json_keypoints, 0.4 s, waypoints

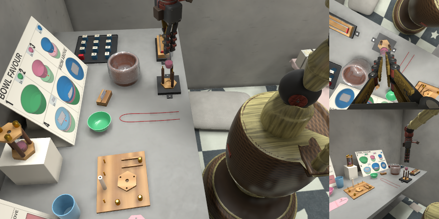R 449 -216 208, 0 0 -100, -48 88 0, 8. Camera 520 569 801, -5 -64 -77, -100 8 0
{"arm": {"points": [449.6, -215.7, 327.7, 456.1, -227.8, 207.7, 442.9, -203.6, 207.7]}}

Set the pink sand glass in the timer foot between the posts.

{"arm": {"points": [449.3, -216.0, 275.2, 454.4, -225.0, 155.2, 444.7, -207.3, 155.2]}}
